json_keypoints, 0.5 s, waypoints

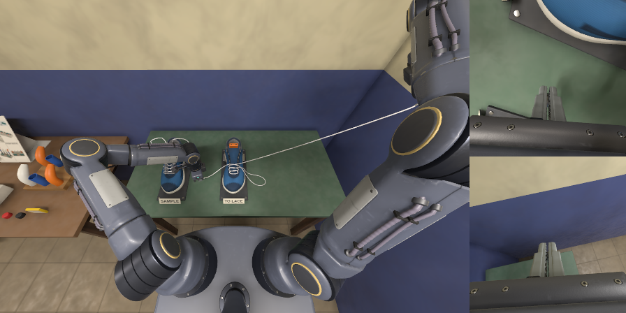R 419 -519 561, -9 -64 -77, -99 14 0, 3. L 440 185 63, 0 -1 -100, 96 30 0, 2. Base. Head 0 54. Camera 46 0 804, 59 0 -81, 0 -100 0
{"right": {"points": [429.7, -442.7, 652.4, 429.7, -520.7, 560.5, 407.3, -517.6, 560.6]}, "left": {"points": [439.5, 185.5, 183.1, 450.7, 188.1, 63.2, 429.2, 181.5, 63.1]}, "base": [0.0, 0.0, 0.000], "head": [0.000, 0.942]}

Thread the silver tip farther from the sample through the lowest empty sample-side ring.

{"right": {"points": [430.1, -443.0, 652.2, 428.8, -520.7, 560.3, 409.0, -517.9, 560.4]}, "left": {"points": [439.8, 187.5, 134.8, 458.5, 193.5, 14.8, 420.8, 181.6, 14.8]}}
